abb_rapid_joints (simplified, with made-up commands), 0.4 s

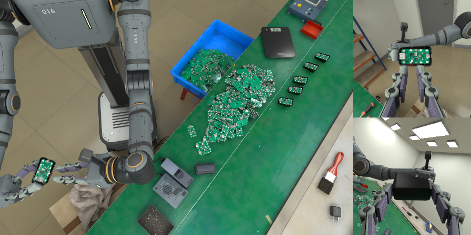R joints 51 11 40 119 -108 -108, 598 -115 462, -18 92 35, 91 2 41, 66. L joints 56 -5 59 74 -102 100, 610 -42 474, -14 -95 -29, -95 21 -22, 16. Torso joints 809. Camera 763 239 1135, -37 7 -93, 17 99 1
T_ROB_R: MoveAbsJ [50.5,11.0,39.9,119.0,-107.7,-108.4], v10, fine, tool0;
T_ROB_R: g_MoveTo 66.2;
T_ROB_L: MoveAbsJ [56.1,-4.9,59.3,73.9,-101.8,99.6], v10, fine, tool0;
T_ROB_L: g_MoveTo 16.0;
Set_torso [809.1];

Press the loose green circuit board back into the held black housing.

T_ROB_R: MoveAbsJ [44.1,10.9,50.9,126.2,-102.8,-100.7], v150, fine, tool0;
T_ROB_R: g_MoveTo 56.0;
T_ROB_L: MoveAbsJ [54.9,-4.5,61.1,80.8,-101.9,106.0], v80, fine, tool0;
